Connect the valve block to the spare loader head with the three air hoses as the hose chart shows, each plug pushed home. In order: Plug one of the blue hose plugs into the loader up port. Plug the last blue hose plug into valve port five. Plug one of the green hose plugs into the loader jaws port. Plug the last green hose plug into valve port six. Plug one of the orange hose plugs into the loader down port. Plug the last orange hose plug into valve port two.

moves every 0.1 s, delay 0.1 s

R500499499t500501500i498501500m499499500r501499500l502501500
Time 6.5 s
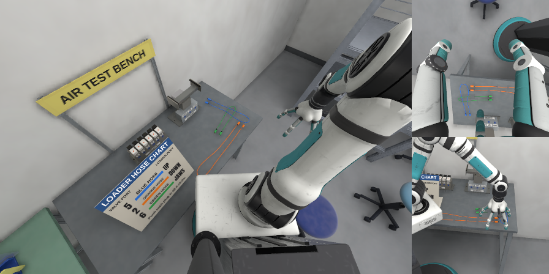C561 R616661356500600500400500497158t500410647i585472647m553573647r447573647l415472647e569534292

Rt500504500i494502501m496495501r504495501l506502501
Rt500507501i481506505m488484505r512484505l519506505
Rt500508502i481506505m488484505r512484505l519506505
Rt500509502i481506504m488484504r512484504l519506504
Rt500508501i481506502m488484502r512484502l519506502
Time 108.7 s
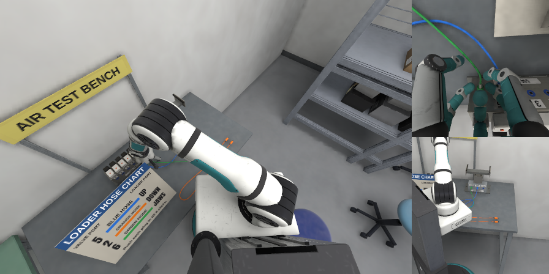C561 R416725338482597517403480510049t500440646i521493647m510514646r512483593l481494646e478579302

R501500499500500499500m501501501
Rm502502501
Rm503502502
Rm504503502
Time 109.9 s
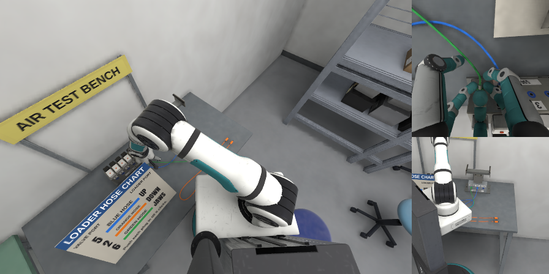C561 R416725338482597516402481510046t500440646i521493647m508510647r512483593l488496646e478579302

Rm499498499l510504495
Rm497497499
Rm496496499l508504496
Rl507504496
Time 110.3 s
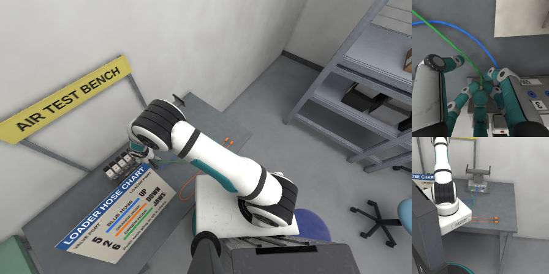C561 R416725338482597517402481510046t500440646i521493647m508510647r512483593l491497646e478579302

Rm496496498
R501499499m496496498
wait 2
R501497501501499502500
R500496503502498503500
R499496504503498503500
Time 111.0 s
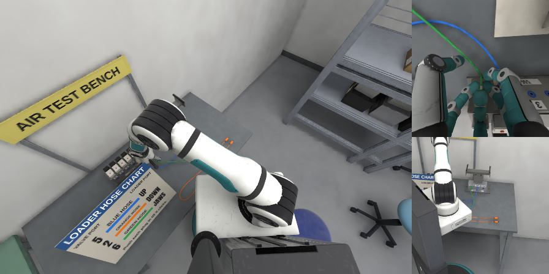C561 R416724338481597517403479509046t500440646i521493647m509509649r512483593l492496646e479578302

R498497503503499503500
R497498503503500503500
R496498503503500503500m493499498l504506497
R496498503m493501498
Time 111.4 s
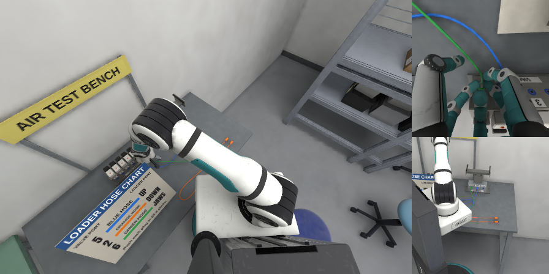C561 R415724340477595521403475507046t500440646i521493647m512506648r512483593l495494645e478578302

R495498504501500502500m492502499l502507498
R495498504l501508498
hold
R496497503
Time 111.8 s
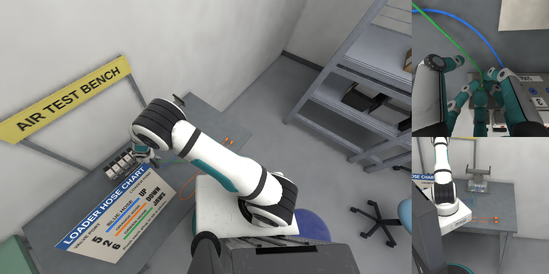C561 R414724340476595521404474506046t500440646i521493647m512505648r512483593l495493645e478579302

hold
hold
R498497501500500500500
R500497499499500500500
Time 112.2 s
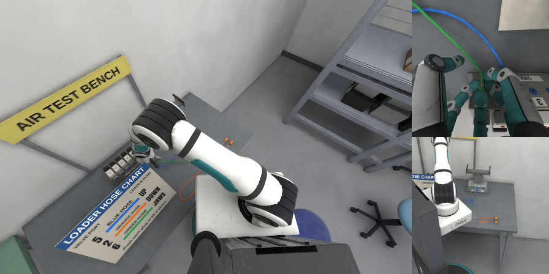C561 R415724340477595521403475506046t500440646i521493647m512505648r512483593l495493645e478579302

R502497498498500498500
R503497497497500497500
R504498496497500497500
R504498495497500497500
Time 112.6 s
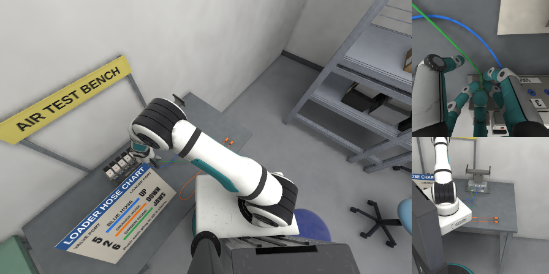C561 R416724339480596518403478507046t500440646i521493647m509509649r512483593l492497646e479578302

R503498496m495497498l506504496
Rm497495497l507502496
Rm497494497
Rm497493498
Rm504505501l494498501
hold
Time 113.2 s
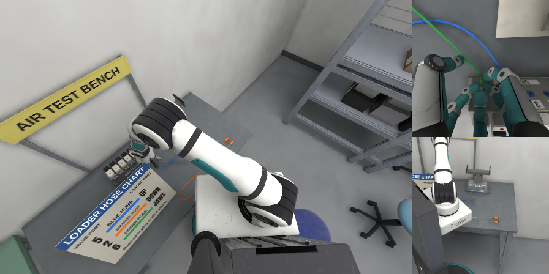C561 R417724338482597516402480507046t500440646i521493647m508510650r512483593l490498646e479578302

Rm503506501l494499501
Rm503506500l494498500
Rm504506500l494497500
Rm504505500l494497500
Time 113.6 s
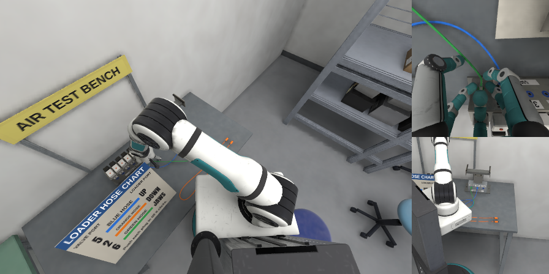C561 R417724338482597516402480507051t500440646i521493647m511516650r512483593l484497647e479578302

Rm504505500
Rm504505500l498499500
Rm504505499
Rm504505499l500499500
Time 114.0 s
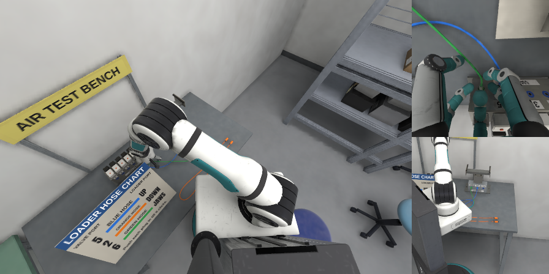C561 R417724338482597516402480507054t500440646i521493647m514519649r512483593l479494647e479578302

Rm504506499
Rm502504499
Rm501503500
R502497499m499502502
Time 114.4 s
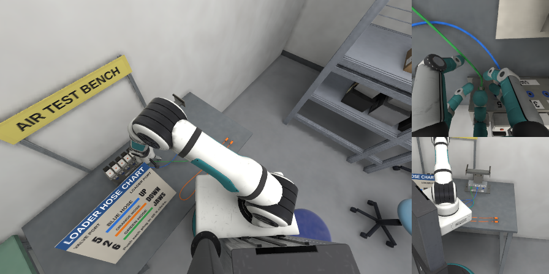C561 R417724338482597516402480507055t500440646i521493647m516521646r512483593l479493647e479578302

R507490499m496498501
R515483499499502500500m495496501
R529485505497509500500m498497500
R543492512495517500500m501499500
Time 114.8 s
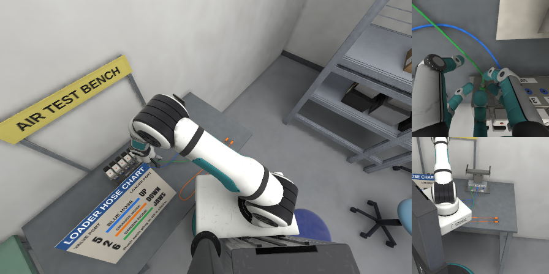C561 R420720338482597516402480508054t500440646i521493647m513520647r512483593l479493647e481574302

R550498517494522501500
R551500518494523501500
R552501519494524500500
R552501519494524499500
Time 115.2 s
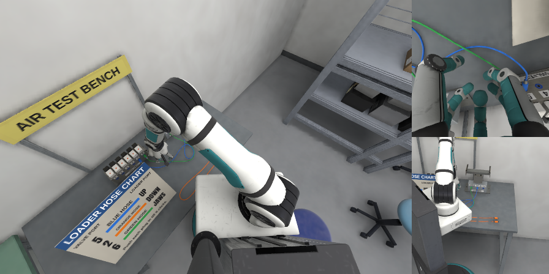C561 R442719345485598512411481542053t500440646i521493647m514519647r512483593l479493647e491567310

R552501518494524499500
R552501518495524499500
R552501518495524499500
R552501518495524499500
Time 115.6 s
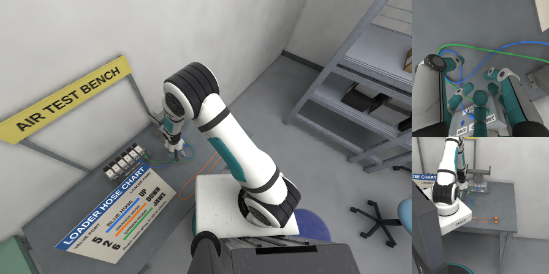C561 R461720352489599509428486568053t500440646i521493647m514519647r512483593l479493647e498565316

R552501517496524499500
R552501517497524499500
R553502517497524499500
R553502518497524499500
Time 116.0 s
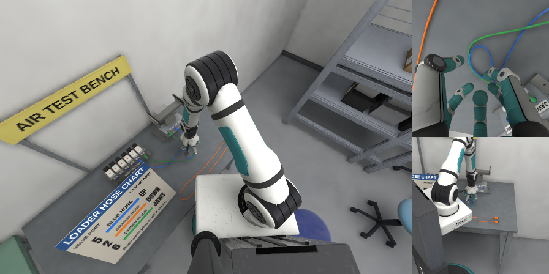C561 R485721360493600505461493592053t500440646i521493647m514519647r512483593l479493647e512564326

R552502517497524498500
R552501516498524498500
R552501516498524498500
R552502517498524498500
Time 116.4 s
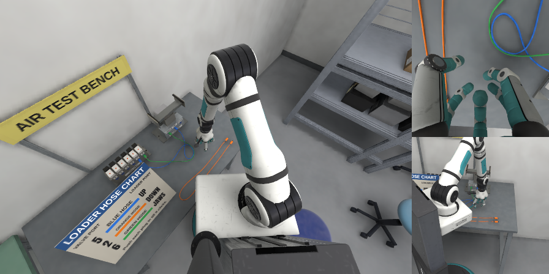C561 R504722367496600503491497600053t500440646i521493647m514519647r512483593l479493647e522564331

R552502518498523498500
R550502517498523498500
R544501514499521498500
R537503511500517498500
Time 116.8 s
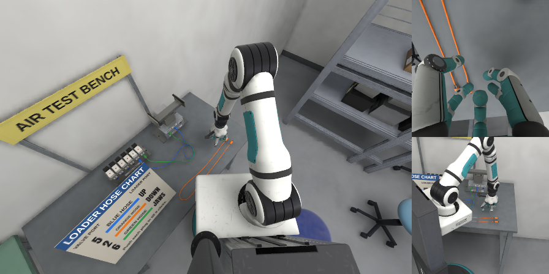C561 R526723374498600500526500597053t500440646i521493647m514519647r512483593l479493647e535566337

R524506507500510499500
R512509503500505499500
R505506501500502499500
R502502500
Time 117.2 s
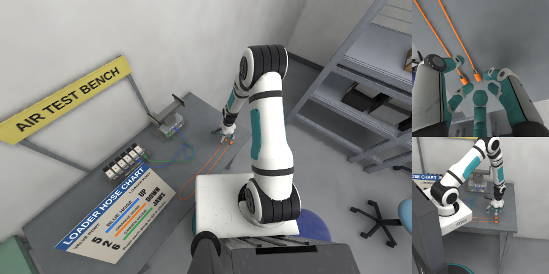C561 R537726378500600500543500591053t500440646i521493647m514519647r512483593l479493647e541569340

hold
hold
hold
R500502496500491500500
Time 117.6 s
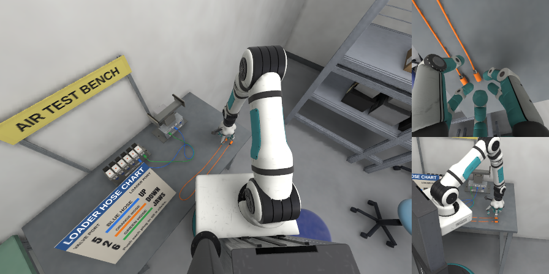C561 R537726378500600500543500590053t500440646i521493647m514519647r512483593l479493647e541569340

R500506492500482500500
R501511489500476500500
R501514489500475501500
R501516492500483501500
